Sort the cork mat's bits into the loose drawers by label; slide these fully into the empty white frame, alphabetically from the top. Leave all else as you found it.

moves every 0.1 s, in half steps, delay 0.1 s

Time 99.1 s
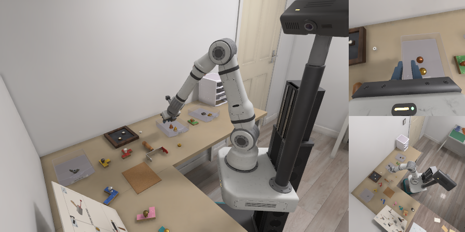C528 R477653522466577554584500554022e549536459

R484516498
R494506500
hold
hold
hold
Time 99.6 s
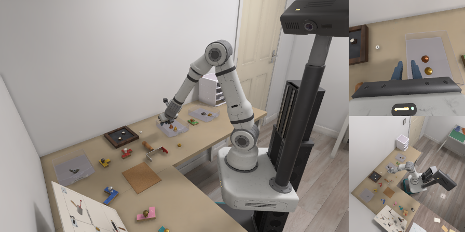C528 R475655521465577554584500554022e545537460

R496520508
R494542514
R492558514
R494556510
R496548506
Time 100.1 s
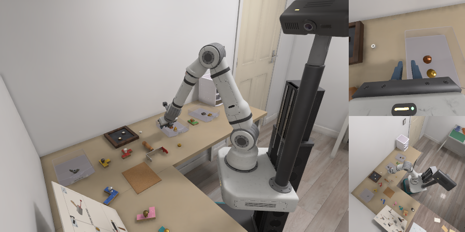C528 R473664523465577554584500554022e539540464

R498538504
R500520502
hold
R500500500
R500500500500500500478
hold
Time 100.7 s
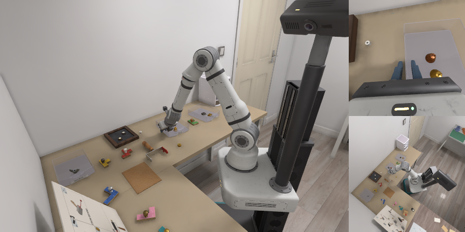C528 R473670524465577554584500554022e533544468

hold
hold
hold
hold
hold
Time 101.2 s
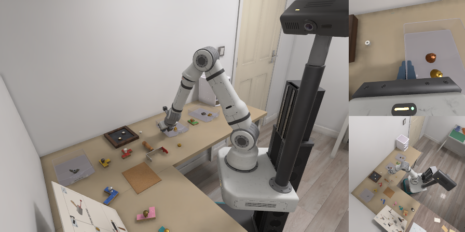C528 R473670524465577554584500554002e533544468

hold
R500488500
R500472500
R500456500
R500446500
R500446500
R500452500
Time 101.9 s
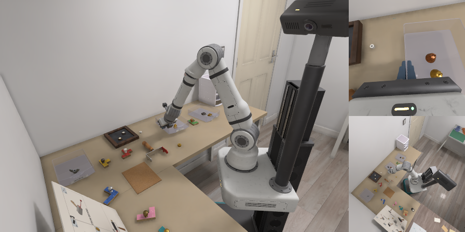C528 R473664524465577554584500554002e538541465

R500472500
hold
hold
R516490508
R534478519
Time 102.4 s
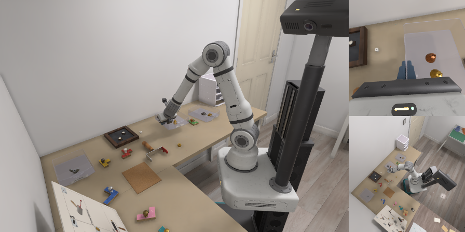C528 R473656524465577554584500554002e543538462

R553466529
R563464535
R577464542502502500500
R589466546
R597470546500504498500
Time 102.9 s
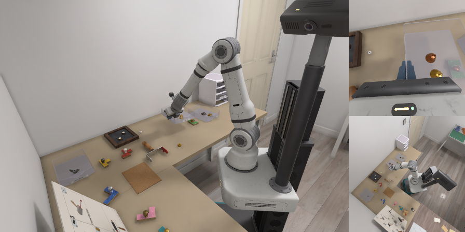C528 R486649531465577554584500554002e554534460

R599472544500504498500
R599476542500506498500
R601478542500506500500
R603482540500506500500
R605484538500506498500
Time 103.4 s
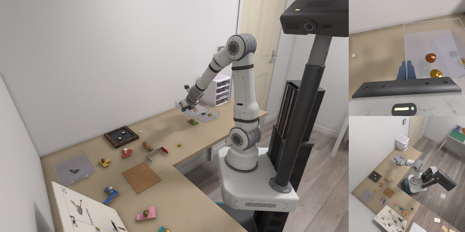C528 R508642541467577555586500552002e567531456

R605484534502506498500
R605484532502506498500
R605488530500506500500
R607488530500506500500
R607488530
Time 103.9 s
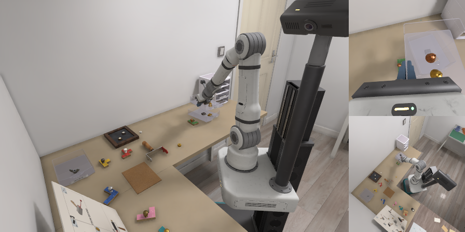C528 R535638551469577556588500548002e574530452

R605488528
R605488530502502498500
R603486534
R603484538502498500500
R601484542502494500500
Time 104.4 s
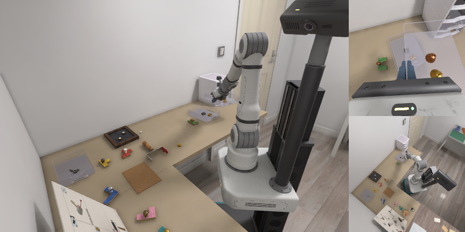C528 R564635559470576557589500546002e578530454

R599482546504492502500
R595480548504490502500
R595480548506488502500
R593482546506488500500
R587484542506488500500
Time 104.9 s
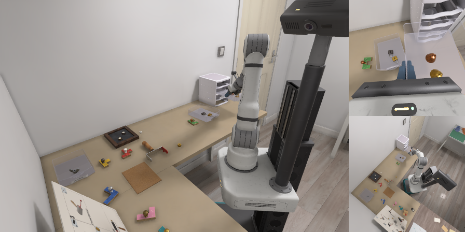C528 R589630570464574557585501553002e586533465

R575488540504488502500
R547498543504490502500
R519508546506494502500
R493512542506498502500
R485512532506500502500
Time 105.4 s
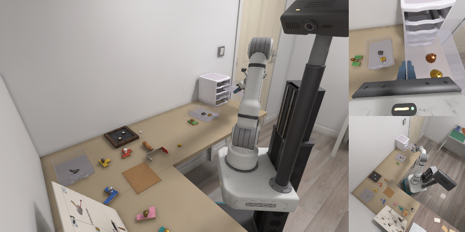C528 R605629581458572556580500561002e595538477

R488508518
hold
hold
hold
R496500506
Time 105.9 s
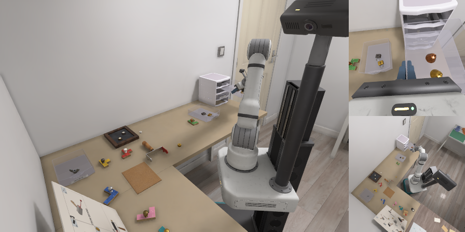C528 R603631585457570557580499561002e595540480

R490500512
R488500516
R488500516500500502500
R488500518
R488500518
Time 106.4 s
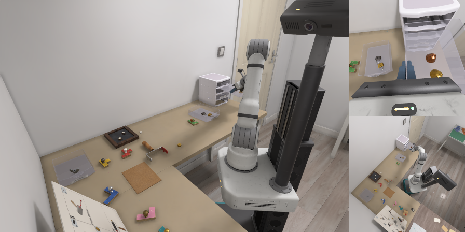C528 R600631588456569557580500561002e595540482

R488500516
R490500512
R492500510
R496500508
R498502506
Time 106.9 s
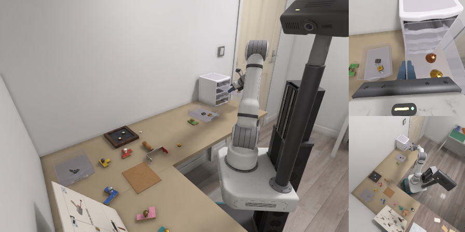C528 R597631592456569557580500561002e594541484

R500504502
R498504500500500498500
R498502502498500498500
R496498504496500496500
R494494508494500496500
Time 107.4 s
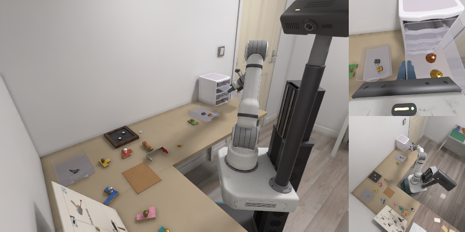C528 R597632593457570557580500560002e594542485

R492494508494500496500
R490494512494500496500
R490494514494500496500
R488494516
R490498512498500498500
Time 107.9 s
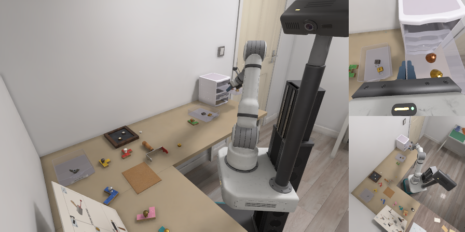C528 R595630595460574553580500560002e593542486

hold
hold
hold
R494496510496500498500
R484494522496500496500
R475494533496500496500
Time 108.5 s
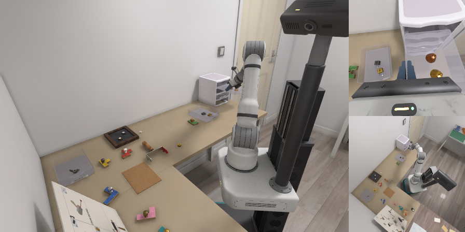C528 R594630597460575553580500560002e592542487

R469496537
R469498541
R467498543
R469498541
R471498535500500500517
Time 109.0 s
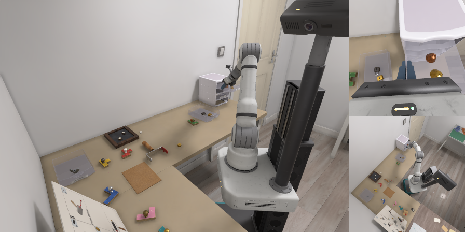C528 R587629606462577551580500560002e590546494

R484500522
R494500508
hold
R502498498
R510484486
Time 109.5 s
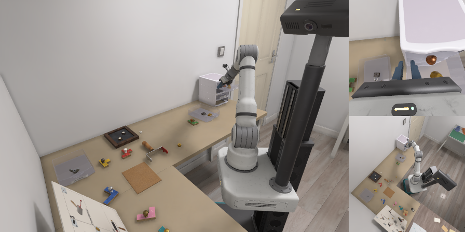C528 R583629611462577551580500560019e589548497

R523468470502500502500
R535450455
R545444445502498504500
R553450439504498504500
R561468437506500506500
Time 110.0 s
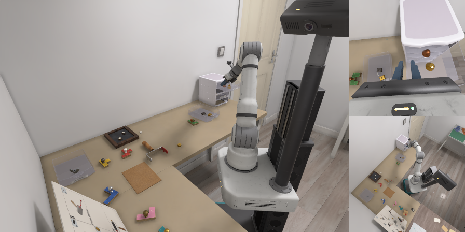C528 R589621603460576552580500561019e590543489

R561508447506500504500
R553542465
R522558498
R491548528
R469528545500500500500
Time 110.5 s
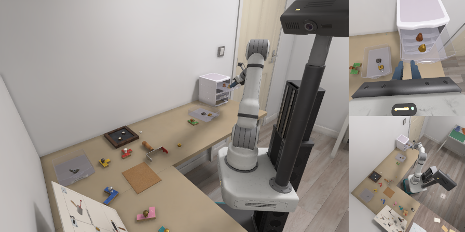C528 R602622593458572555579500561019e595541483

R463512551
R463500551
R461500551
R461500549
R463498549
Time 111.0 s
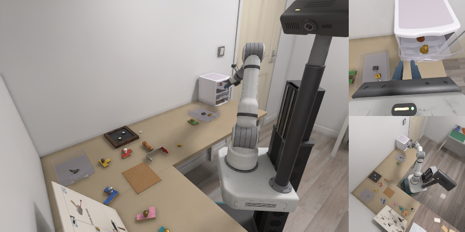C528 R594627604458572555579500561019e593545492

R465498545
R467500541
R477500530
R488500518
R494500508
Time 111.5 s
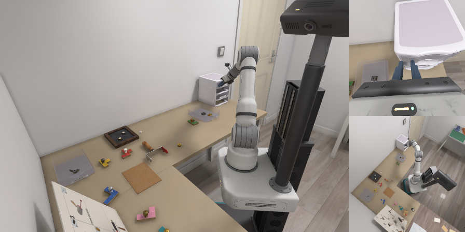C528 R585627616458573555579500561019e591550499

hold
hold
hold
R513494474
R519492446498500500503
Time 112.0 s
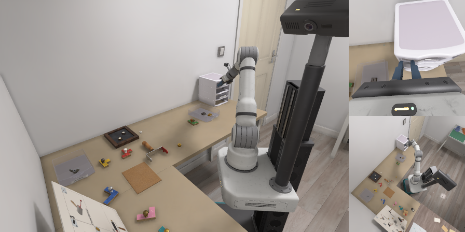C528 R584627617458572555579500561019e590550500

R496500422494498498500
R458516415490496498500
R426528418490494498500
R414528424492496498500
R405528434494496498500
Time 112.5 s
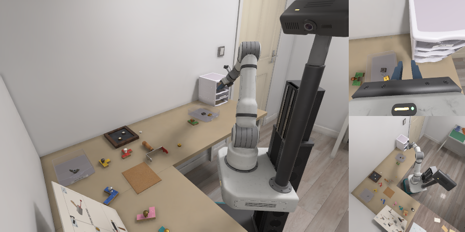C528 R579629599458575550578502562022e587542489

R399528442
R397526448496496500500
R395526452
R393524454
R393524456500498500500
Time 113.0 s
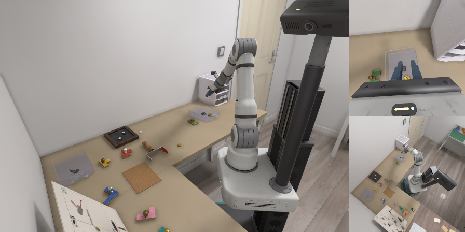C528 R556635586457577547577504564022e578538481

R393520456
R393522456500498500500
R393520456
R393518454500498502500
R395516454
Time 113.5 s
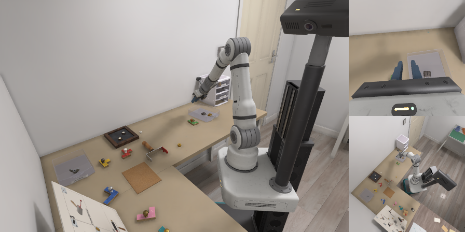C528 R526642574457577546576503565022e569537477

R395516452502500500500
R395516450502500500500
R395516448
R397514448
R399512446502500500500
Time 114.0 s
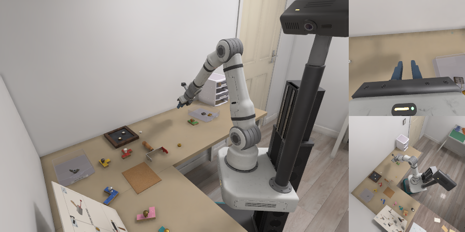C528 R500646561457577547576503565022e558537474

R399510442
R399510440502502500500
R401510438500502500500
R401510436
R403506434500500498500
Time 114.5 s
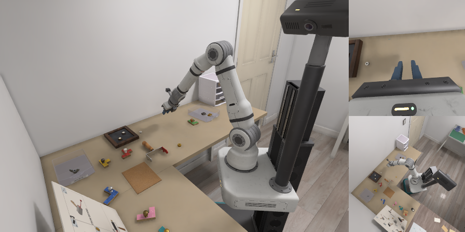C528 R474649547458576549577502564022e547540471

R405506432500502498500
R407506430500502498500
R409506428500502498500
R410504426
R412504424500502500500
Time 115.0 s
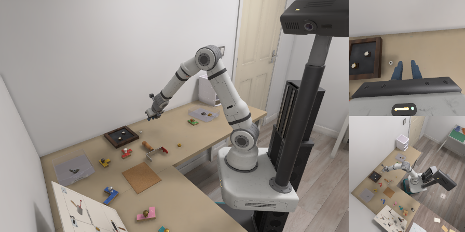C528 R450651529460577549578500563022e534543466

R414504422500502500500
R414504420500502498500
R416502418500502498500
R418502416
R420500414500502500500
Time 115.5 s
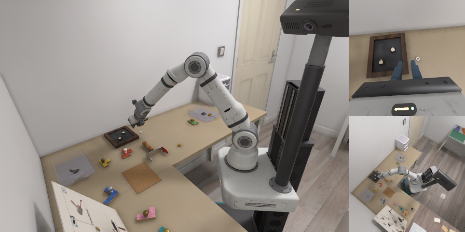C528 R430652511462577550579499562022e521549458

R422502414
R424500412500500498500
R426500410
R426500408500500500500
R428500406
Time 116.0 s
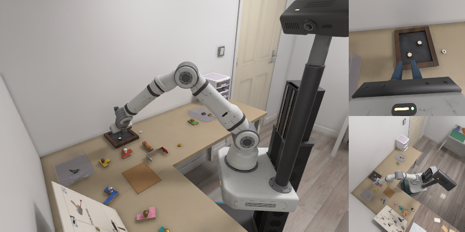C528 R408652487463578551580498561022e509557448

R430500407
R432498405
R434500403500498502500
R436498403
R444500411500498504500
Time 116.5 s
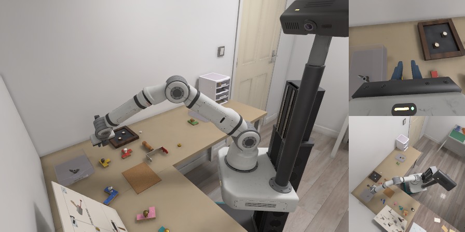C528 R391652463463578551580498560022e498569437

R452502425500498504500
R463512451
R474518477500498502500
R486516496
hold
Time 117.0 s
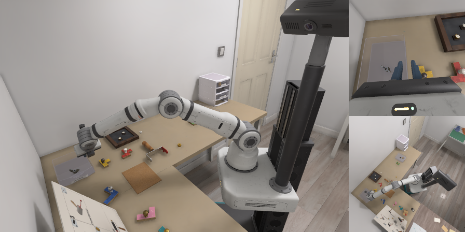C528 R380655447461577551579500561022e491581429

R500498500
hold
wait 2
R494520504
R490542510
R490558512
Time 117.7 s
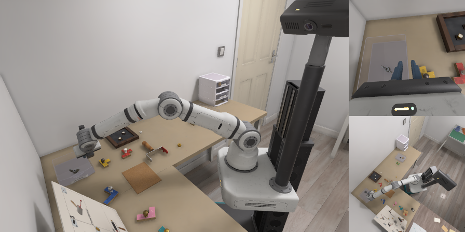C528 R379656447460577550579500562022e490582429

R494556508
R496546504
R496536502
R498520502
hold
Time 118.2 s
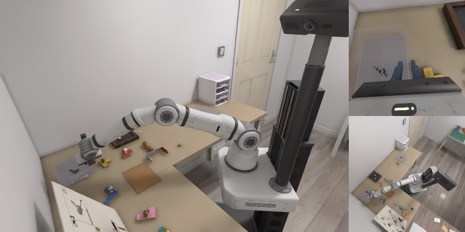C528 R377668449460577550579500562022e486590429

hold
R502498500500500500478
hold
hold
hold
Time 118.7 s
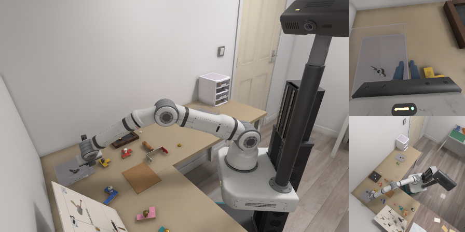C528 R377670449460577550579500562012e486590429

hold
hold
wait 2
R500486500
R500472500
R500454500
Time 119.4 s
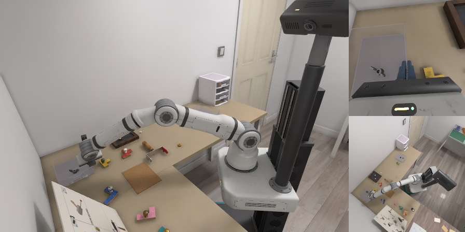C528 R377669449461577550579500562002e486590429

R502448500
R500446500
R500452500
R500472500
R500488500
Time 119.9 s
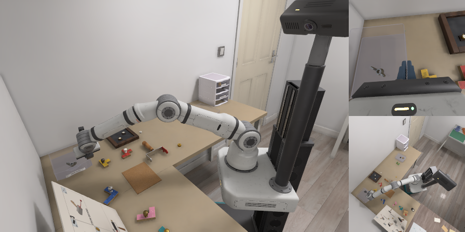C528 R377658449460577550579500562002e488585430

hold
hold
hold
R510490516
R519480534
R533470555
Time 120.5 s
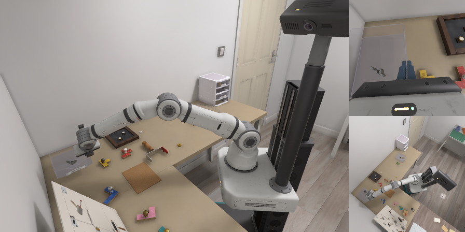C528 R378655451461577551579500562002e489583430

R543470567
R552472579498498500500
R560472587
R566478589500498500500
R568484587500498500500
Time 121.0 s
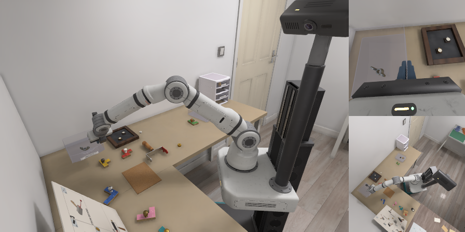C528 R390648470460577549578500563002e498568439

R572490586500498500500
R574492586500498500500
R576494584500496500500
R578496582500496500500
R580500580500496500500
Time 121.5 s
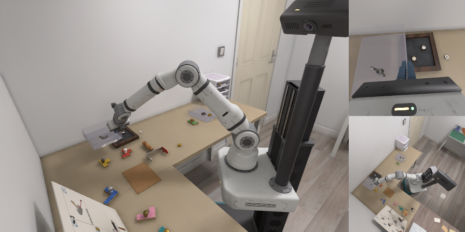C528 R408646491458577548576500565002e511555449

R582502578500496500500
R582502576500496500500
R584502574500496500500
R587502572500496500500
R587504572500496500500
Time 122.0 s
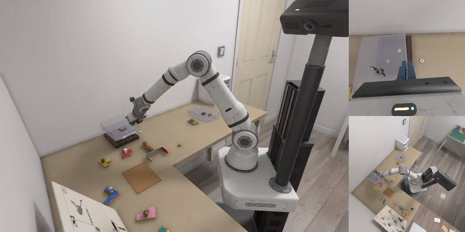C528 R429647510456577547573500568002e524547458

R589504570500496500500
R591504566500496500500
R593504564500496500500
R593504562500496500500
R593502562500496500500
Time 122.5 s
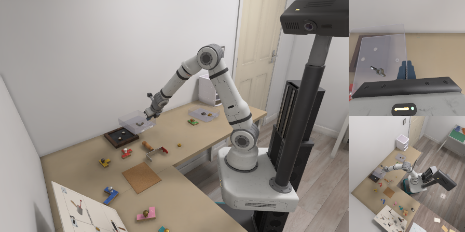C528 R452648528454577545570500571002e537541464

R595502560500496500500
R597500558500496500500
R599500554500496500500
R599500552500496500500
R601500550500496500500
